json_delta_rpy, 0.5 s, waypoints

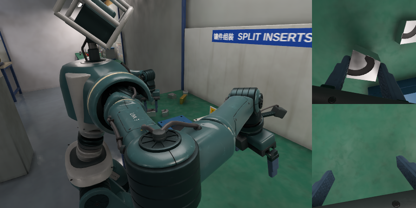R 363 -434 149, 33 -3 -94, -9 -100 1, 110. L 316 176 74, 2 0 -100, 89 -46 2, 49. Base. Camera -63 -682 514, 40 83 -39, 89 -45 -5

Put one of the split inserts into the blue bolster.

{"right": {"position": {"x": -0.1, "y": 0.0, "z": 0.0}}, "left": {"position": {"x": 53.3, "y": -38.4, "z": 44.5}, "rotation": {"roll": 5.0, "pitch": -8.4, "yaw": -40.7}, "grip": 0.35}}
